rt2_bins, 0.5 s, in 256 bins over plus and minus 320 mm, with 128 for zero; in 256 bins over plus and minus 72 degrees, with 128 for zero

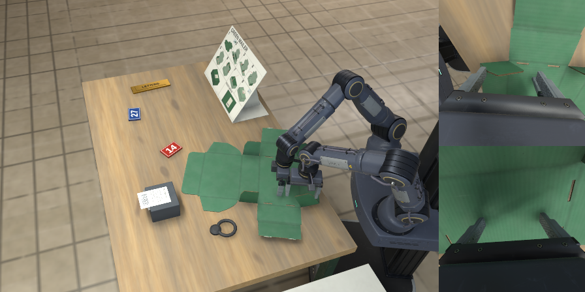R 495 12 15, 1 0 -100, 1 100 0, 108. L 422 123 89, -2 1 -100, 100 -1 -2, 99. Base. Camera 688 1128 1350, 4 -70 -72, -100 -8 3

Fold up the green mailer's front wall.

0 128 128 128 128 128 128 6 153 127 128 128 128 128 28 128 128 128
